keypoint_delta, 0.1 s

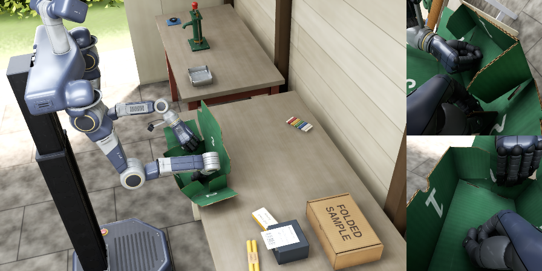R -133 1324 1339, -21 98 -6, -13 3 99, 0, tips 34 66 101, 21 42 63, 5 40 64, -10 38 58, -22 38 54. L -153 1267 1497, 42 90 15, -34 0 94, 0, tips 13 -39 124, 22 -51 125, 4 -51 125, -12 -51 122, -28 -51 109. Base. Camera 1314, -5 62 78, 100 8 0

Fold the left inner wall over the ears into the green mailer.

R499506501501501497501501497t497496505i500500500m500500500r500500500l500500501 L500507500492502499493502499t507468484i498516492m501510495r501505498l501502500 B500500500
